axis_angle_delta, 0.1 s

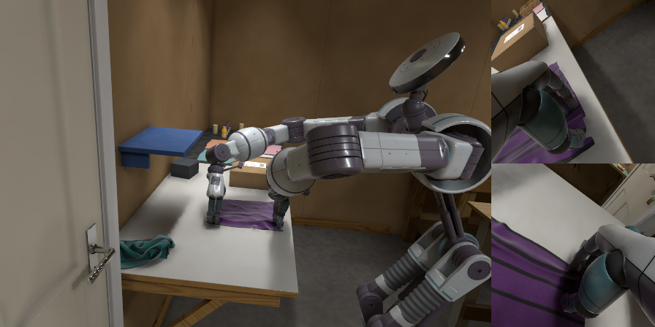R 795 -25 860, 0 0 -100, 1 100 0, 41, tips 22 29 153, 30 95 154, 6 88 154. L 540 -26 860, 1 0 -100, 1 100 0, 39, tips 22 -31 153, 30 -93 154, 6 -88 154. Base. Camera 635 1225 1509, 4 -95 -32, -100 -7 7

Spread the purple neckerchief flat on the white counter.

right position: 0.0 0.3 -0.2; rotation: 0.94 0.29 0.18 0.2; gripper: 7.7; thumb: 0.0 -2.2 0.1; index: 0.0 1.5 0.1; middle: 0.0 2.0 0.1
left position: 0.1 0.3 -0.2; rotation: 0.87 0.37 0.33 0.2; gripper: 7.6; thumb: 0.0 2.4 0.1; index: 0.0 -1.5 0.1; middle: 0.0 -2.0 0.1
base: 0.0 0.0 0.0
